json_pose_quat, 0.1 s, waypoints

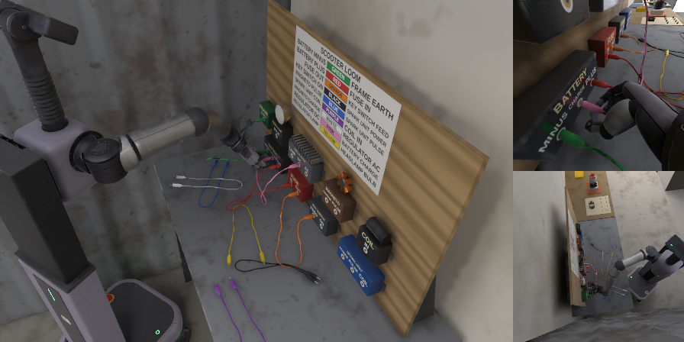R 626 -329 65, 68 -31 -67, -56 -80 -20, 5, tips 14 27 91, 15 51 92, 5 37 63, -8 34 56. Base. Camera -434 -968 1062, 64 41 -65, 54 -84 0
{"arm": {"position": [0.626, -0.329, 0.065], "rotation": [0.030, 0.858, -0.314, 0.406], "gripper": 0.005, "thumb": [0.014, 0.027, 0.091], "index": [0.015, 0.051, 0.092], "middle": [0.005, 0.037, 0.063], "ring": [-0.008, 0.034, 0.056]}, "base": [0.000, 0.000, 0.000]}

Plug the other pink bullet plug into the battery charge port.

{"arm": {"position": [0.626, -0.328, 0.066], "rotation": [0.027, 0.857, -0.316, 0.407], "gripper": 0.002, "thumb": [0.015, 0.028, 0.089], "index": [0.016, 0.043, 0.090], "middle": [0.005, 0.037, 0.062], "ring": [-0.008, 0.033, 0.056]}}
